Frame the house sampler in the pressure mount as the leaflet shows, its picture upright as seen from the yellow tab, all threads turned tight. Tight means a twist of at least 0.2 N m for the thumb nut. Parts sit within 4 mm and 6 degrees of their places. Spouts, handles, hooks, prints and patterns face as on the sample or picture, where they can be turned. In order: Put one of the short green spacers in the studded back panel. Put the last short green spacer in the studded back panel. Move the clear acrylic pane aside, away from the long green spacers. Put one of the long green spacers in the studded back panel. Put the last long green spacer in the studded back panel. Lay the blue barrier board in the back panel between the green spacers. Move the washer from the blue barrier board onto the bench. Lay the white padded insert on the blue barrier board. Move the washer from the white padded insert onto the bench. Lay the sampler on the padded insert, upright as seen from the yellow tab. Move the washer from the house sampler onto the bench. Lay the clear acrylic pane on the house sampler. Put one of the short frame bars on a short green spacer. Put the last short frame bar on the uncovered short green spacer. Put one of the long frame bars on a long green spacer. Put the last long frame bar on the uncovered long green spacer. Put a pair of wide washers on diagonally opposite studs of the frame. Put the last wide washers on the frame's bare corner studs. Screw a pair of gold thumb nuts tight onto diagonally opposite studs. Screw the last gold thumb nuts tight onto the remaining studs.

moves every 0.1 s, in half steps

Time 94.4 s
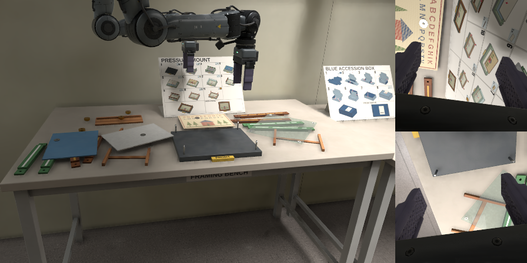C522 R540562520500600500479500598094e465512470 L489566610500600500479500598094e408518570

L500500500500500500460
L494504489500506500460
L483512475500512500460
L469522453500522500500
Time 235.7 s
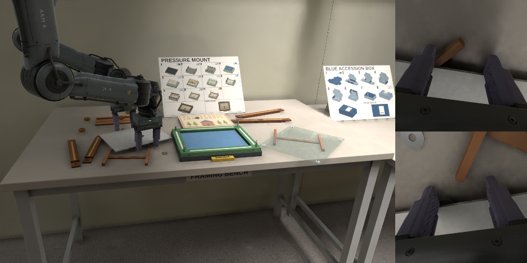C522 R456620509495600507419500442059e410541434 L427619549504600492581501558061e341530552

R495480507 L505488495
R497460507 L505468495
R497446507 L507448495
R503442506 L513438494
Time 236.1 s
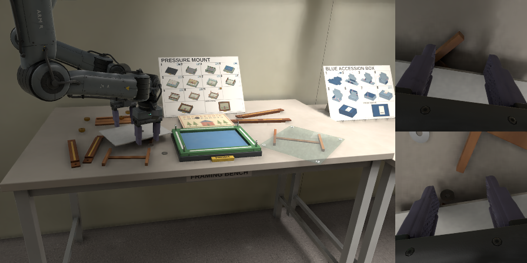C522 R456612509495600507419500442059e407541435 L427613549504600493581501559061e339529551

R518448501502504502500 L535444492499504496500
R536460497502508502500 L555458492497508496500
R548474495502510502500 L572472491498510498500
R554486494500510502500 L575486490498510498500
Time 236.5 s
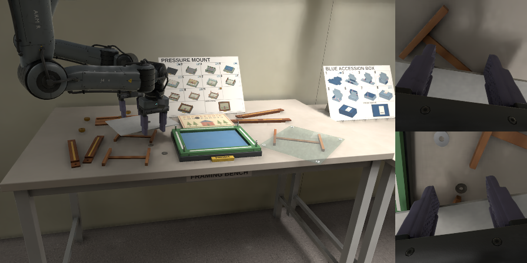C522 R464603507495600508416500446059e405541439 L436604549504600493584500554061e346532547

R554494496502510502500 L578492492497510496500
R554496494502510502500 L577496490497508496500
R554498494502510500500 L577498488498510498500
R554500496502510500500 L577496490498510498500
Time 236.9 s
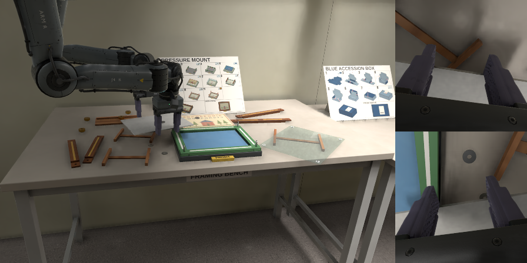C522 R476603505496600508412500452059e411541444 L452603548504600492588500548061e362538547

R556500496502510502500 L577496490498510498500
R554498496502510502500 L577498490500510498500
R556498496502510500500 L577498488499510496500
R556498496502510500500 L577496488497510496500
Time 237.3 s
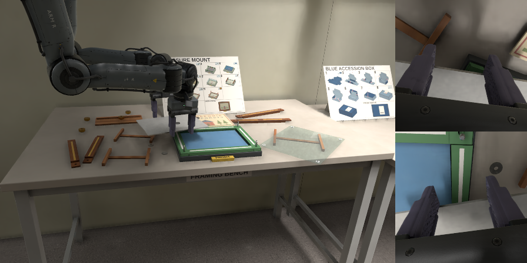C522 R489603503497600508409500459059e419540447 L469603548503600493591500541061e378541548

R554498496502510502500 L577496488498510498500
R556498496502510502500 L577496488498510498500
R556500496502510500500 L577498488498510498500
R554500496502510500500 L577498488498510498500
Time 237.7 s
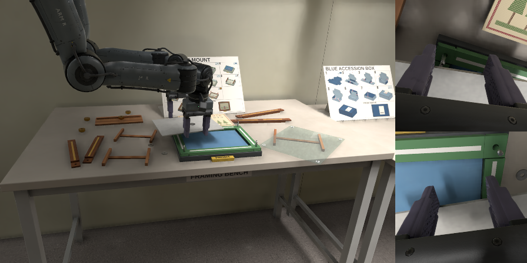C522 R502603500497600508406500466059e428538449 L485603547502600492594501534061e395540550

R554498496502510500500 L577496488498510498500
R557498498502510500500 L577496488497510496500
R557498498502510502500 L577496488497510496500
R555498498502510502500 L575498486498510498500
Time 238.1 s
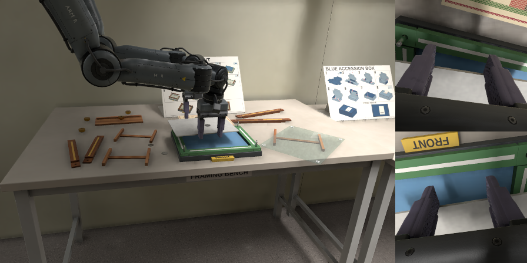C522 R514603498497600509404500474059e439534451 L501603546502600491596500526061e411536552

R549498499502510500500 L567496488500508498500
R538498499502508500500 L553496488500506498500
R519500503 L529498491498504498500
L511498492
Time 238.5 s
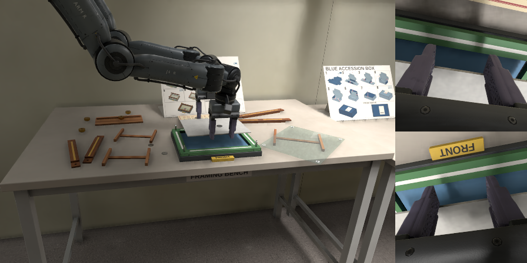C522 R523603497498600509402500479059e446531452 L512603545502600492598500522061e423531554

R497500507
hold
hold
hold
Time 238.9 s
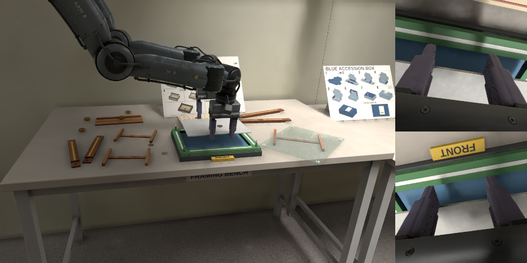C522 R523603497498600509402500479059e446531452 L512603545502600491598500522061e423531554

R497514507 L501514494
R497528507 L503530493
R497536507500502500500 L503538493
R499538506 L503536493
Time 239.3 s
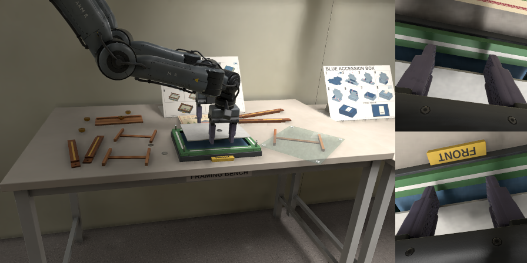C522 R523607497498600509402500479059e448530451 L512607545502600491598500521061e425530555

R499530506502500500500 L503528493498500498500
R499518506 L502518491
R499508506
L503500493
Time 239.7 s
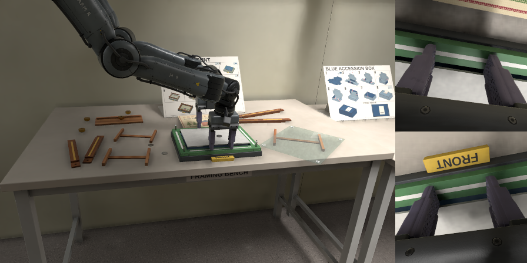C522 R523613497498600508402500479059e449529451 L512613545502600491598500521061e427529556

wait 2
R499498508
R501498508 L503500493
hold
L503500493
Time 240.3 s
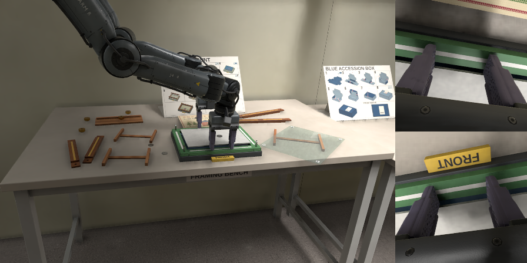C522 R523613497498600508402500479059e450529451 L513613545502600491598500521061e427529556

hold
hold
R501500504502500500503 L501500496498500500503
R500500502 L502500498
R500498500 L500500500
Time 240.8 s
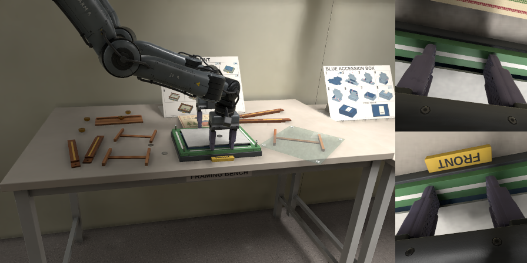C522 R523613497498600509402500479059e450529451 L513613545502600491598500521061e427529556

R500498498502500500512 L498500500500500498512
R501498496 L499498504
R501498494 L499498506
R501498496
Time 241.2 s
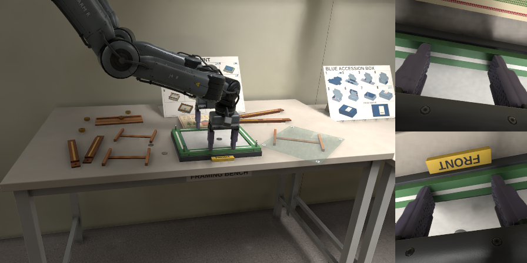C522 R523612496498600510402500479071e449530451 L513613546502600491598500521073e427529556

hold
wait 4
R500500502 L500498502
hold
hold
